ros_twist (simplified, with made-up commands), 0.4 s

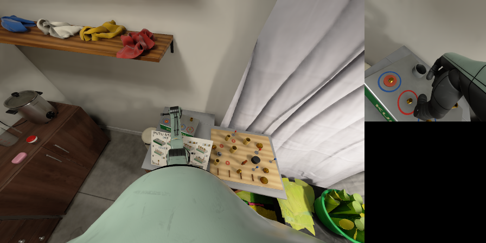R 782 24 908, 1 0 -100, 98 -18 1, 27, tips 22 24 129, 22 87 131, 8 52 89, -13 49 79. Base. Camera 103 30 1767, 60 -6 -80, -7 -100 2

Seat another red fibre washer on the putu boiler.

twist: {linear: {x: -0.043, y: -0.240, z: 0.022}, angular: {x: 0.01, y: 0.00, z: -0.18}}
gripper: {position: 0.027}
thumb: {thumb_x: 0.000, thumb_y: 0.000, thumb_z: 0.000}
index: {index_x: 0.000, index_y: 0.000, index_z: 0.000}
middle: {middle_x: 0.000, middle_y: 0.000, middle_z: 0.000}
ring: {ring_x: 0.000, ring_y: 0.000, ring_z: 0.000}
cmd_vel: {linear: {x: 0.000, y: 0.000}, angular: {z: 0.000}}
